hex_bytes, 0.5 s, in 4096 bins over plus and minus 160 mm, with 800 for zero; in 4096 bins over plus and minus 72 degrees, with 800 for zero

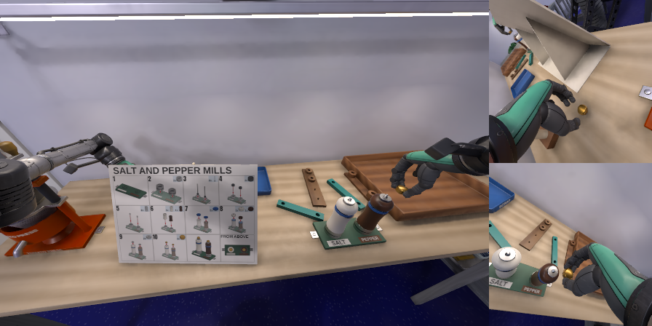R 400 310 293, 1 100 0, 9 0 100, 16, tips 14 30 124, 24 60 125, 6 61 125, -10 43 56, -22 42 51. L -410 468 419, 1 100 0, -90 1 43, 33, tips 15 -23 124, 24 -71 125, 6 -71 125, -10 -40 66, -22 -39 60. Base. Camera 509, -1 60 80, 100 2 0

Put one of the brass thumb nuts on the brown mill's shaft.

8C680681A800800800FE18008008008008008008008008008008008008008008008667D28B77F3806800A74800800800800800800800800800800800800800800800800800800
